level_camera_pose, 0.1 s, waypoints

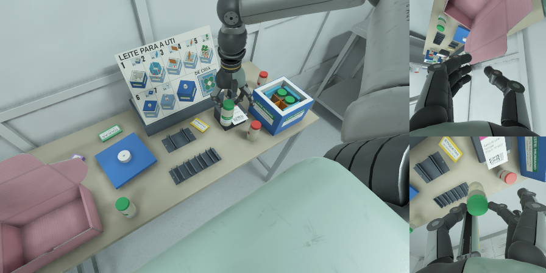R 85 514 501, 6 100 0, 98 -6 19, 37, tips 0 -29 145, 23 78 145, 0 26 146, -23 78 145. L -589 374 39, 24 70 67, -94 0 34, 24, tips 0 21 145, 23 -20 147, 0 -20 147, -23 -20 147. Base. Camera 786, 0 82 57, 100 0 0
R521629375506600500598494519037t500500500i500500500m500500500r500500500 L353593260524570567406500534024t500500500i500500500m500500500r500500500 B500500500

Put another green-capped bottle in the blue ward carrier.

R537627387506600500600494507023t500509497m500485496r500499500 L353593260525570567406500535023
